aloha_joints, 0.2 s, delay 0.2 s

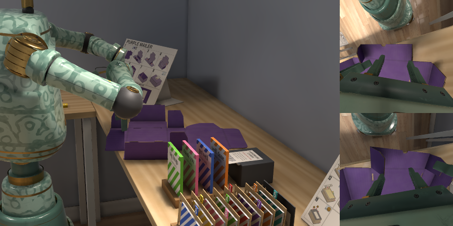R joints 70 22 -84 117 94 -98 112, 351 11 87, 4 27 -96, -17 95 26, 66. L joints 73 50 -82 127 109 -95 76, 348 143 103, -7 -22 -97, 45 86 -23, 62. Torso joints 362. Base. Camera 161 -1582 647, 22 92 -31, 97 -23 1
[1.281, 0.872, -1.438, 2.210, 1.895, -1.655, 1.330, 0.56, 1.230, 0.386, -1.474, 2.042, 1.643, -1.704, 1.963, 0.60, 0.362, 0.000, 0.000, 0.000]

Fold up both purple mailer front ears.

[1.295, 0.901, -1.428, 2.211, 1.937, -1.819, 0.762, 0.77, 1.220, 0.289, -1.423, 1.792, 1.677, -1.731, 1.192, 0.82, 0.362, 0.000, 0.000, 0.000]
